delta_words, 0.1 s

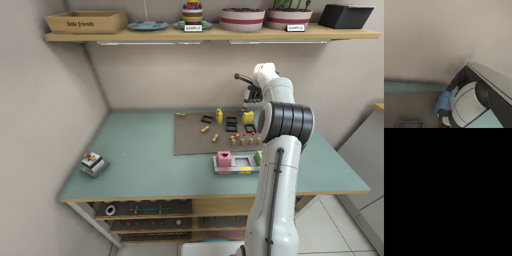R 321 545 823, -14 99 2, 44 5 89, 29, tips 21 31 176, 22 101 178, 9 61 103, -14 57 91, -30 56 83. Base. Camera 621, 0 66 75, 100 0 0

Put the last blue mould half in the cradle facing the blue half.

R right 0 close 16t501518497i501483497m500500495r500500496l501501496 B500500500
